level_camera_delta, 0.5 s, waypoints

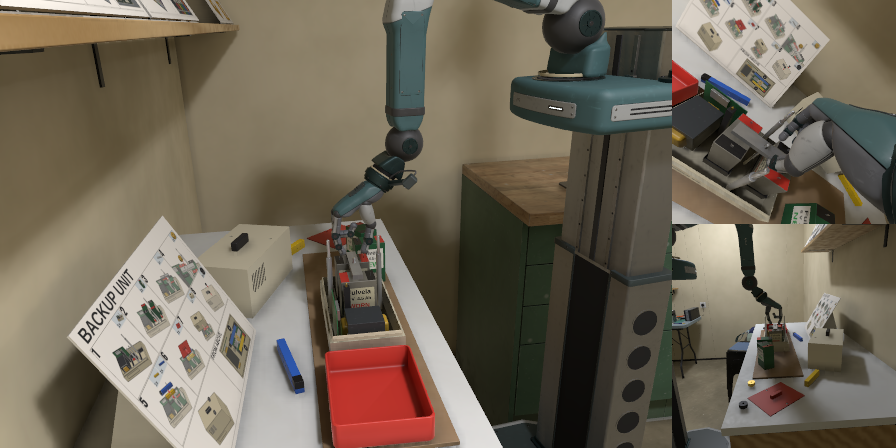R 14 433 1026, 0 100 -9, -100 -1 -10, 17, tips 15 25 124, 15 69 126, 7 44 74. Camera 587, -2 35 94, 100 5 0

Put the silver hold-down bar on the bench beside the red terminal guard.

R499523500500500500500t500500501i500500500m499500500
